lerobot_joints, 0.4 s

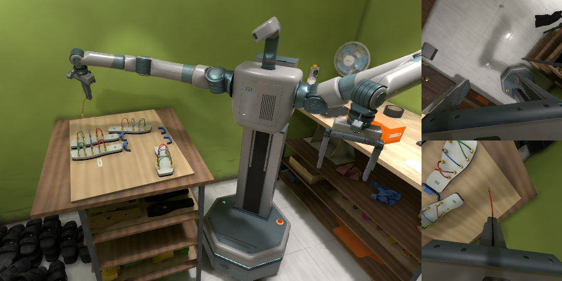R joints 63 91 -50 45 64 -101 -46, 236 -980 212, -24 -17 -95, -4 -98 19, 2. L joints -21 128 28 117 122 -76 39, 472 380 319, 0 0 -100, 0 -100 0, 128. Torso joints 682. Base. Camera 1315 276 833, -79 -34 -51, -42 91 4
{"right_j1.pos": 62.9, "right_j2.pos": 91.4, "right_j3.pos": -49.8, "right_j4.pos": 44.9, "right_j5.pos": 63.5, "right_j6.pos": -101.3, "right_j7.pos": -46.5, "right_grip.pos": 2, "left_j1.pos": -21.2, "left_j2.pos": 127.5, "left_j3.pos": 27.7, "left_j4.pos": 117.3, "left_j5.pos": 122.1, "left_j6.pos": -76.1, "left_j7.pos": 39.3, "left_grip.pos": 100, "t1.pos": 682.5, "forward.pos": 0.0, "left.pos": 0.0, "turn_left.pos": 0.0}

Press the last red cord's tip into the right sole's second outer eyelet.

{"right_j1.pos": 68.1, "right_j2.pos": 100.7, "right_j3.pos": -61.7, "right_j4.pos": 60.4, "right_j5.pos": 77.1, "right_j6.pos": -98.0, "right_j7.pos": -18.4, "right_grip.pos": 0, "left_j1.pos": -21.2, "left_j2.pos": 127.6, "left_j3.pos": 27.7, "left_j4.pos": 117.2, "left_j5.pos": 122.1, "left_j6.pos": -76.1, "left_j7.pos": 39.3, "left_grip.pos": 100, "t1.pos": 682.5, "forward.pos": 0.1, "left.pos": -0.1, "turn_left.pos": 0.0}
